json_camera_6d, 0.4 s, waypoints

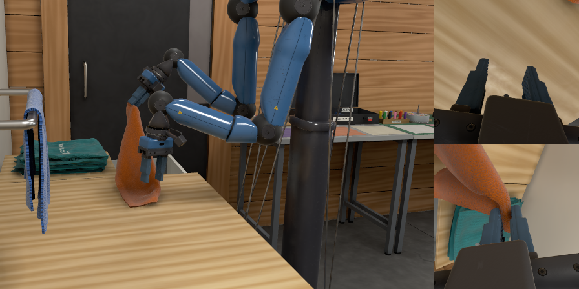R -305 -153 1821, -65 75 -12, -42 -48 -77, 13. L -195 97 1487, -14 97 20, 68 -5 73, 45. Base. Camera 1384, 4 -97 -23
{"right": {"position": [-0.305, -0.153, 1.821], "rotation": [0.640, 0.452, -0.622, -0.416, -0.477, -0.775], "gripper": 0.013}, "left": {"position": [-0.195, 0.097, 1.487], "rotation": [-0.722, -0.237, 0.650, 0.678, -0.052, 0.734], "gripper": 0.045}, "base": [0.000, 0.000, 0.000]}

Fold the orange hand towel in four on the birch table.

{"right": {"position": [-0.306, -0.152, 1.823], "rotation": [0.640, 0.450, -0.623, -0.418, -0.477, -0.774], "gripper": 0.007}, "left": {"position": [-0.195, 0.097, 1.488], "rotation": [-0.721, -0.236, 0.651, 0.679, -0.052, 0.733], "gripper": 0.045}, "base": [0.000, 0.000, 0.000]}
